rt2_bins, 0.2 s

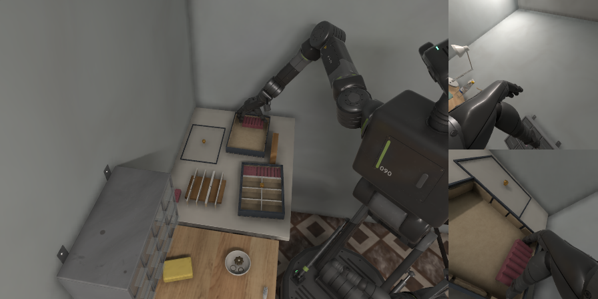R -34 -707 30, -16 0 -99, 64 -76 -11, 96, tips 15 -15 122, 23 103 125, 6 106 126, -10 43 56, -22 42 51. L 509 95 480, 37 -92 15, -84 -40 -36, 96, tips 15 12 123, 21 -106 124, 4 -106 125, -13 -107 122, -28 -104 102. Camera 807 170 1075, -42 -55 -72, -79 61 0

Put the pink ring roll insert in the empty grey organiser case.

0 128 129 132 143 139 129 0 128 128 128 128 128 128 128 128 128 128 127 130 128 127 129 128 128 128 128 128 128 0 128 128 128 128 128 128 128 128 128 128 128 128 128 128 128
